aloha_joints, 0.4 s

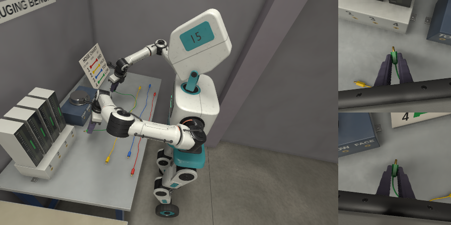R joints 107 52 -115 101 -102 72 -102, 545 -318 106, 30 -16 -94, -45 -89 1, 16. L joints 108 13 -118 84 -91 68 -90, 572 77 107, 32 11 -94, 33 -95 0, 16. Torso joints 380. Base. Camera 239 716 946, -9 -72 -69, -98 -4 18
[1.879, 0.223, -2.055, 1.468, -1.581, 1.189, -1.569, 0.12, 1.866, 0.903, -2.011, 1.760, -1.777, 1.253, -1.782, 0.12, 0.380, 0.000, 0.000, 0.000]

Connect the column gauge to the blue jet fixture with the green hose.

[1.843, 0.322, -2.045, 1.472, -1.607, 1.085, -1.918, 0.00, 1.800, 0.713, -1.962, 1.682, -1.750, 1.173, -1.946, 0.00, 0.380, 0.000, 0.000, 0.000]
